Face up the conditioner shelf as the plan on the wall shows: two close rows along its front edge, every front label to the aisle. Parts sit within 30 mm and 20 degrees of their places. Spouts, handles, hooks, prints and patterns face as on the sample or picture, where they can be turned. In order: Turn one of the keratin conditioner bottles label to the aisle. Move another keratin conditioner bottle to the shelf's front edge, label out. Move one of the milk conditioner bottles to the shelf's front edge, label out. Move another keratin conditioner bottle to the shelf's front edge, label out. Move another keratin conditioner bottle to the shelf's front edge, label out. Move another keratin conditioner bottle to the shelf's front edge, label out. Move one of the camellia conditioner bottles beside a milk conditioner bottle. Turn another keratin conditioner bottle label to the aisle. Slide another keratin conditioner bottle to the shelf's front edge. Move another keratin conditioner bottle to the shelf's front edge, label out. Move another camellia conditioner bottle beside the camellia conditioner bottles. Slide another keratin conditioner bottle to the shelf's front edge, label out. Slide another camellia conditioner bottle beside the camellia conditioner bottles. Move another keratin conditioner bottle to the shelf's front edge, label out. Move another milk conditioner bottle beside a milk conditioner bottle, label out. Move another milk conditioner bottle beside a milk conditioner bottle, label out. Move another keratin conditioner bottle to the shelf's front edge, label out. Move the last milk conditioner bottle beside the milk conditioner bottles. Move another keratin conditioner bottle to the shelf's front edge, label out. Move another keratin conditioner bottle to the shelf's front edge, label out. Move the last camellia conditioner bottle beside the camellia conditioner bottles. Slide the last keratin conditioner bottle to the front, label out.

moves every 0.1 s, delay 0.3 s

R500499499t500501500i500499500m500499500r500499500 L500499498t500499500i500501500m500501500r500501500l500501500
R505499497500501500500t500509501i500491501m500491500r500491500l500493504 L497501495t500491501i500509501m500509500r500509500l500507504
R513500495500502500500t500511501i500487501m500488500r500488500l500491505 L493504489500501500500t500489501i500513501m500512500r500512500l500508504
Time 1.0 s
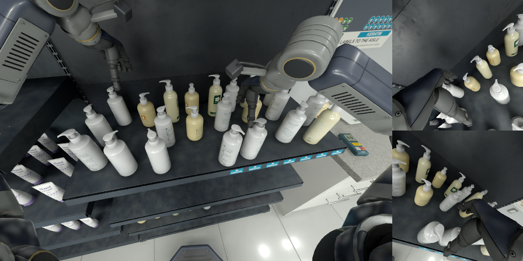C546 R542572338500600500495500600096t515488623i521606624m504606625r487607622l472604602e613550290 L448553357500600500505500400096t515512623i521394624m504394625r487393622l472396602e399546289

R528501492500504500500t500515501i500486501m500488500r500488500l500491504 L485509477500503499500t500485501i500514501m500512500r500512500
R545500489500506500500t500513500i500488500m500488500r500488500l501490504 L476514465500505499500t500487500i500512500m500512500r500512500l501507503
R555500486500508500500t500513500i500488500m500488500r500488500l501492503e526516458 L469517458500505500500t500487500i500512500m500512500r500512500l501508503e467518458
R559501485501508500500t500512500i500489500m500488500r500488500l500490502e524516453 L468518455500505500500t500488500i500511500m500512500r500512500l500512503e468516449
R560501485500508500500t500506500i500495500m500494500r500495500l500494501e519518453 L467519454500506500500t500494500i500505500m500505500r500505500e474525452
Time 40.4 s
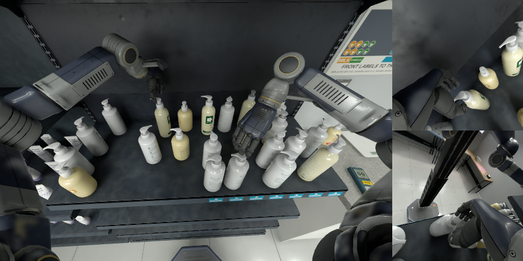C546 R547593319500600501438501421048t515515624i521579626m504578625r488579622l473581609e614557290 L463586383500600499479499402048t515485624i521421625m504422626r487421621l472419610e408550298

R497499497500496500500
hold
L500499499500501500500
hold
hold
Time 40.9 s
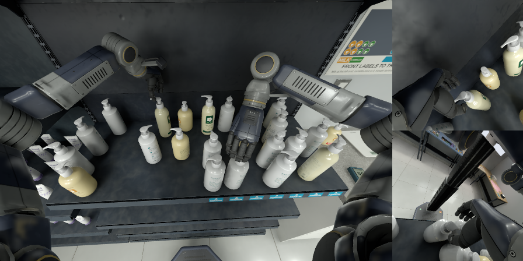C546 R542593316500600500462500407048t515515624i521579626m504578625r488579622l473581609e607553297 L463586384500600500479500402048t515485624i521421625m504422626r487421621l472419610e408550298

hold
hold
R501500499 L501499498
R502501499
L501499498
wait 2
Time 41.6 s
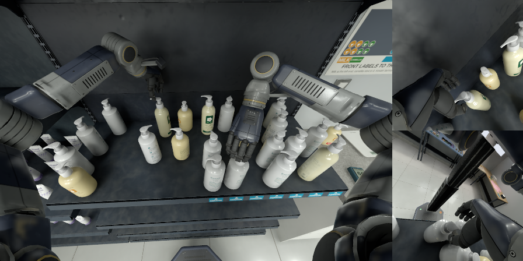C546 R542593316500600500462499407048t515515624i521579626m504578625r488579622l473581609e607553297 L463586384500600500478500402048t515485624i521421625m504422626r487421621l472419610e408550298

hold
R499504498501500500500e500498500 L499504499
R499509498e499494500 L500510499
R499515498e499495500 L500516499
R499520499e499501501 L499520499
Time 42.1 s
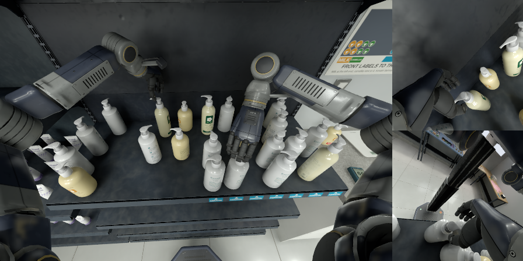C546 R542594316500600500462500408048t515515624i521579626m504578625r488579622l473581609e608553296 L463586384500600500478500402048t515485624i521421625m504422626r487421621l472419610e408550298

R499519499 L499520498
R499516499t500504500i500495500m500496500r500495500l500495500 L500517498t500496500i500504500m500505499r500504500l500502500
R500512499t500512500i500487500m500488500r500487500l500487500 L501513498t500488500i500512500m500513499r500512500l500510500
R500509498t500512500i500487500l500487500 L500509498
R500505498t500511500i500486499m500488500r500487499l500487500 Lt500489500i500511500m500512500r500511500l500510499
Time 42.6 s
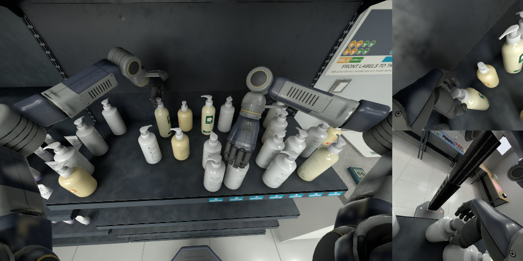C546 R542603316500600500462500408048t515515624i521579626m504578625r488579622l473581609e608553296 L463596384500600500478500402048t515485624i521422625m504422626r487421621l472419610e407554298

R500501498t500500499i500498499m500499500r500494499l500495500 L500501498t500491500i500504500m500504500r500504500l500510499
Rt502517495i499490497m500499499 Lt500494498i500504499m500501499r500504500l500506500
Rt504534487i499483494m500495497 L500501499500500501500t502476492i499512496m500505497
Rt506545479i499476491m500490496 Lt504463482i499522492m500510495
Rt506542481 Lt505459480i499523491m500512495
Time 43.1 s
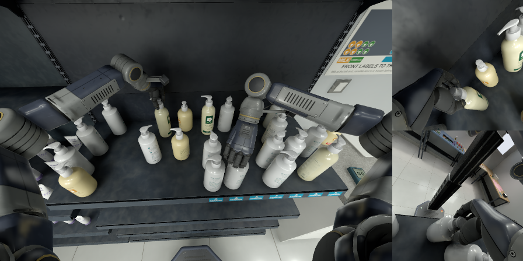C546 R542606316500600500462500408029t515523625i522567626m504566625r487563621l473564609e608555296 L463599384500600500478500402026t515474625i521432626m504434626r487435621l472434609e407557298

Rt506541480i498472489m501488495r500498500l500498500 Lt506459480i499526490m501514495r500502500l500502500
R500499498t506537483i497473490m501488496 L499499498t506461481i499527490
R502495499500501500500t505530488i496476492m501491497 L498494496500501500500
R505490499500504500500t505528490i496478493 L495490494500503499500
R511488498500508500500t505531488i497476492 L489487488501507499500
